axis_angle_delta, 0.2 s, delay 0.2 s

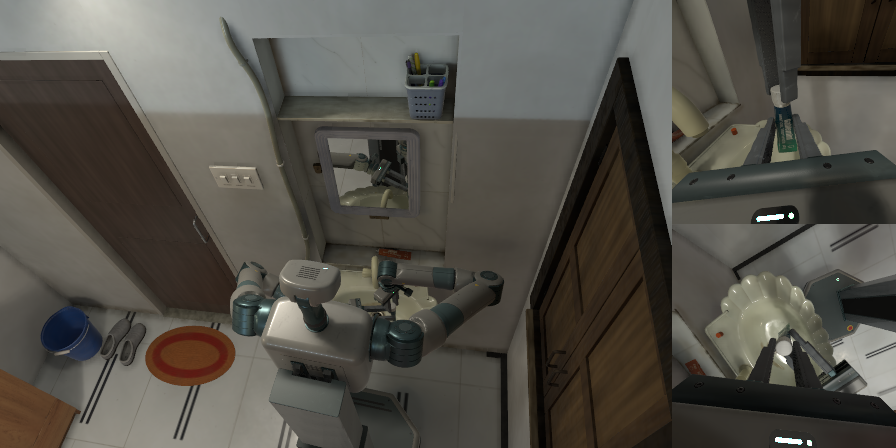R 389 -125 1004, -1 -1 -100, -86 51 0, 30. L 385 -117 943, 36 -89 -27, -92 -39 7, 33. Base. Camera -476 -379 2827, 54 25 -80, 24 -96 -14

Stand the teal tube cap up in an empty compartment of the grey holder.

right position: -0.1 0.0 0.0; rotation: 0.00 -0.01 -1.00 38.7; gripper: 2.7
left position: 0.1 0.1 -0.1; rotation: 0.02 0.17 0.99 0.5; gripper: 2.9
base: 0.0 0.0 0.0
